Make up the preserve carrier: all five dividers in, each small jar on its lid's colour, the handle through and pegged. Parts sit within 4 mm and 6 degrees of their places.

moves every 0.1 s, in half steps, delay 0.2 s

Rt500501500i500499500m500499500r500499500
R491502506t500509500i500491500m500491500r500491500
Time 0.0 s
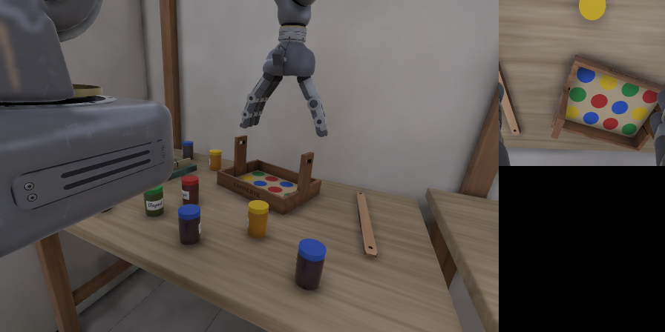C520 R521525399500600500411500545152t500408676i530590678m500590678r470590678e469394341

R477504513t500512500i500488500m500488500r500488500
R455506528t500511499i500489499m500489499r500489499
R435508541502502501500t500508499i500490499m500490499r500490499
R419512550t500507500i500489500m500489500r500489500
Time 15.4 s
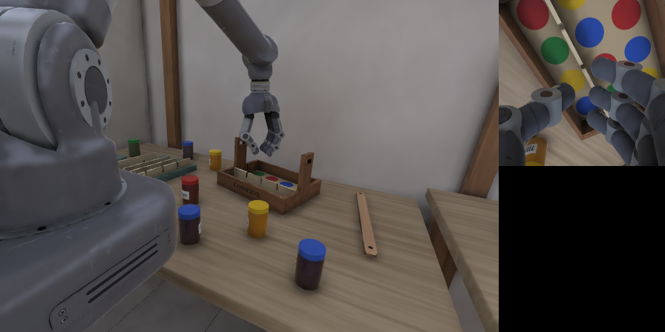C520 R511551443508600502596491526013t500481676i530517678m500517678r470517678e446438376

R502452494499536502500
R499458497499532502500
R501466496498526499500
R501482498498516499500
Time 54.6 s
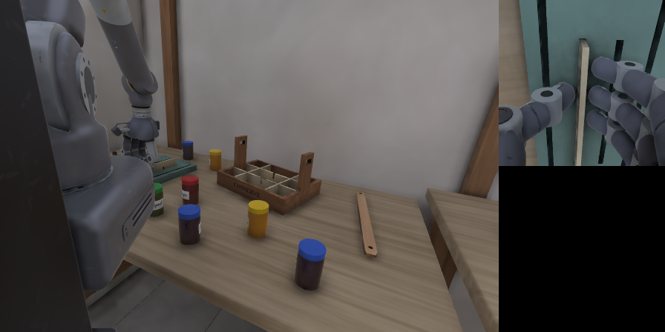C520 R410577455493600505416491554013t500481676i530518678m500517678r470517678e417437384

R500500500t500506500i500494500m500494500r500494500
Rt500506500i500494500m500494500r500494500
Rt500502499i500499499m500499499r500499499
Rt500510495i500496497m500495497r500495497
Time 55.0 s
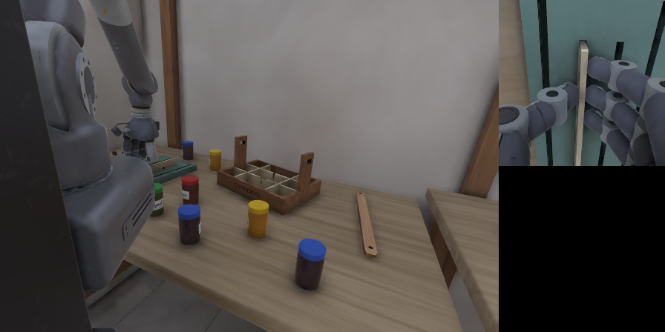C520 R410577455493600504416492554003t500486677i530512679m500512679r470512679e417437384

R500498500t500519490i500491495m500491495r500491495
R500484500t500525486i500487494m500487494r500487494
R503466499t500524487
R517448492500502500500m500487495
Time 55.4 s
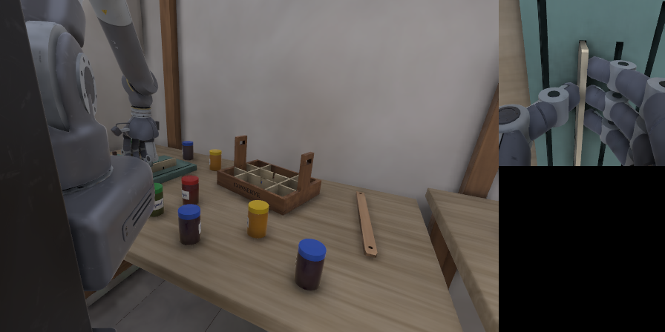C520 R409577455493600504416492554001t500488676i530512678m500511678r470512678e417437384

R534436484
R558442474499504502500
R578456465497506501500
R590472461497506501500
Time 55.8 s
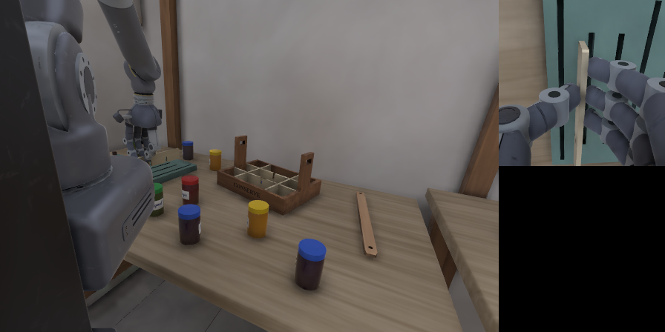C520 R413567453493600504417491555000t500488675i530511678m500511678r470511678e420431378

R591482460
R594488459498504499500e533482476
R595492462498506499500e530486479
R597494466497506501500e533490486
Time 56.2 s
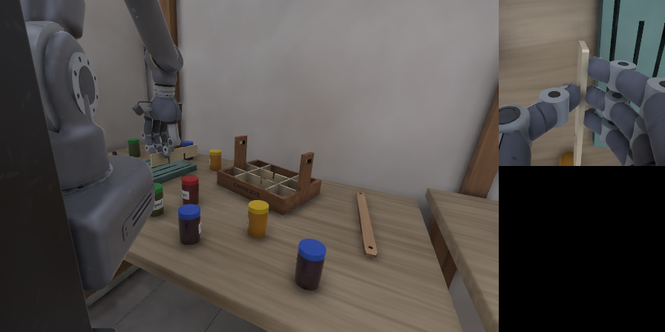C520 R434559444492600504419491558000t500488675i530511678m500511678r470511678e429424370

R600492473
R601492481500504500500
R601494488500506500500
R601494495498506499500
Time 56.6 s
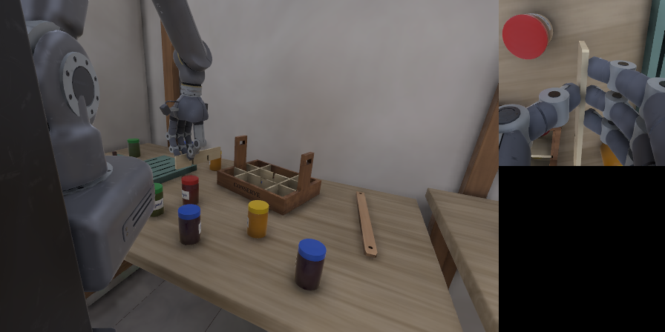C520 R456558437492600503421491561000t500488675i530511678m500511678r470511678e437421366

R603494501498504499500
R603494508498504499500
R602494512498506499500
R601500514500506500500
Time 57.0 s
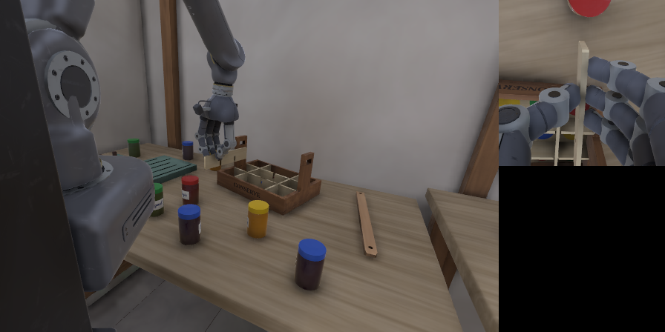C520 R479556436492600503424492564000t500488675i530511678m500511678r470511678e446423368

R598506515500504500500e542532535
R594518514500504500500e542538538
R580530513500504500500e543538536
R553536507e533532527
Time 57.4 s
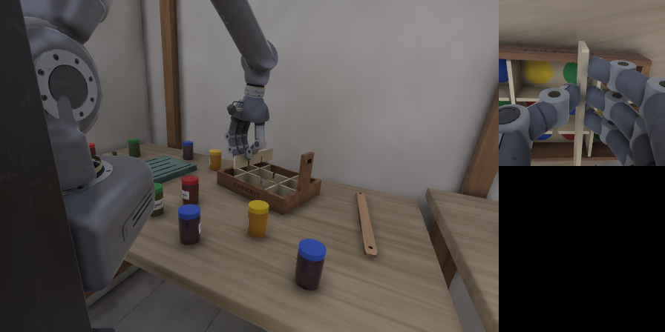C520 R501557439491600502426492567000t500488675i530511678m500511678r470511678e455429375

R522532503501502498500
R504518501
hold
hold
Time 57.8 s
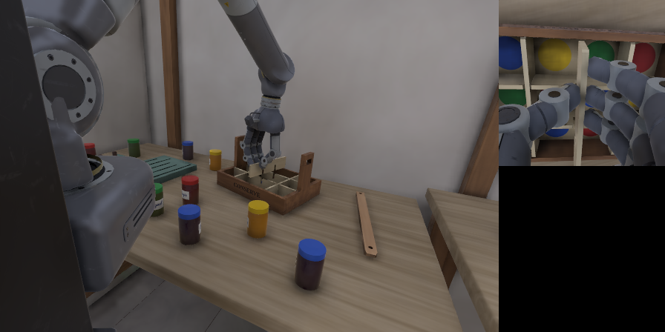C520 R511564440491600502427492568000t500488675i530511678m500511678r470511678e463436381

hold
hold
hold
R500506500502502501500
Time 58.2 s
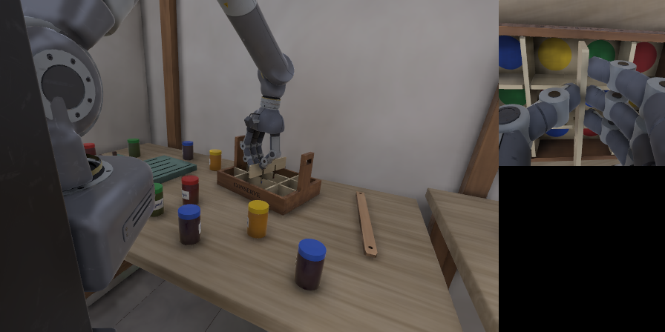C520 R511564440491600503427492568000t500488675i530511678m500511678r470511678e463436381

R499514497503502502500
R501514498
R502512501
R502512501
